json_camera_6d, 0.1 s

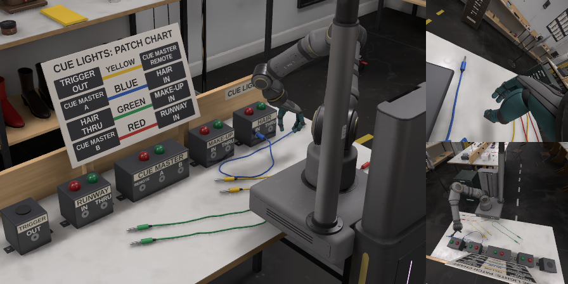R 241 -44 2107, -7 85 53, 99 0 14, 26, tips 13 20 105, 18 59 105, 4 59 105. Base. Camera 1120, 0 -86 -51
{"arm": {"position": [0.241, -0.044, 2.107], "rotation": [-0.123, -0.531, 0.838, 0.990, -0.002, 0.144], "gripper": 0.026, "thumb": [0.013, 0.020, 0.105], "index": [0.018, 0.059, 0.105], "middle": [0.004, 0.059, 0.105]}, "base": [0.000, 0.000, 0.000]}

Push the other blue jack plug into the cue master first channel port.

{"arm": {"position": [0.252, -0.054, 2.123], "rotation": [0.082, -0.534, 0.841, 0.993, 0.114, -0.024], "gripper": 0.026, "thumb": [0.013, 0.020, 0.105], "index": [0.018, 0.059, 0.105], "middle": [0.004, 0.059, 0.105]}, "base": [0.000, 0.000, 0.000]}
